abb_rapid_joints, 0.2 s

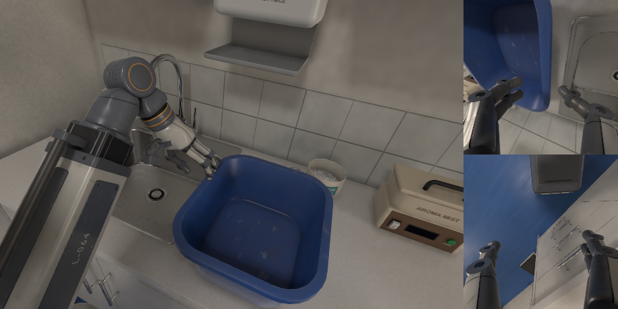R joints 0 113 5 0 -113 -90, 441 -170 960, 0 0 -100, 0 100 0, 126, tips 0 -75 146, 12 74 147, -12 74 147. L joints 49 131 20 25 -112 -83, 384 406 1111, 47 -6 -88, -58 73 -35, 56, tips 0 37 145, 12 -36 147, -12 -36 147. Torso joints 529. Camera 269 -6 1471, 35 73 -59, 92 -37 9
T_ROB_R: MoveAbsJ [0.1,113.0,4.5,0.0,-113.0,-90.0], vmax, fine, tool0;
T_ROB_R: g_MoveTo 126.1;
T_ROB_R: Set_thumb [0.0,-74.9,145.6];
T_ROB_R: Set_index [11.5,73.6,146.7];
T_ROB_R: Set_middle [-11.5,73.6,146.7];
T_ROB_L: MoveAbsJ [48.8,131.0,19.9,24.8,-112.2,-83.4], vmax, fine, tool0;
T_ROB_L: g_MoveTo 55.6;
T_ROB_L: Set_thumb [0.0,36.8,145.3];
T_ROB_L: Set_index [11.5,-36.1,146.7];
T_ROB_L: Set_middle [-11.5,-35.6,146.7];
Set_torso [529.5];

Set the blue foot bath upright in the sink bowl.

T_ROB_L: MoveAbsJ [48.8,129.3,24.0,25.3,-112.2,-83.7], vmax, fine, tool0;
T_ROB_L: Set_thumb [0.0,36.7,145.8];
T_ROB_L: Set_index [11.5,-36.2,146.7];
T_ROB_L: Set_middle [-11.5,-35.9,146.7];
